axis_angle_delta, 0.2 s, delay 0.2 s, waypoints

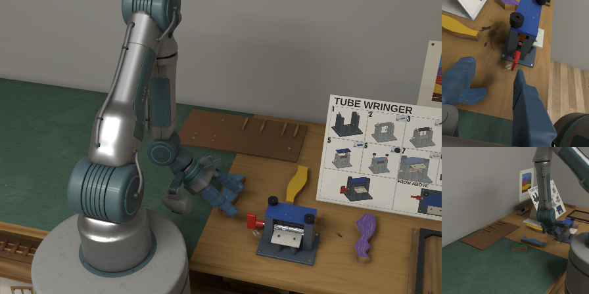R 360 -99 86, 19 -67 -72, -96 -27 -1, 70. Base. Camera -662 -733 1238, 66 43 -62, 52 -85 -3

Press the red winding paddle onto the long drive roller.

position: -0.1 0.5 0.6; rotation: -0.02 0.81 -0.58 0.2; gripper: 9.0
base: 0.1 0.0 0.0
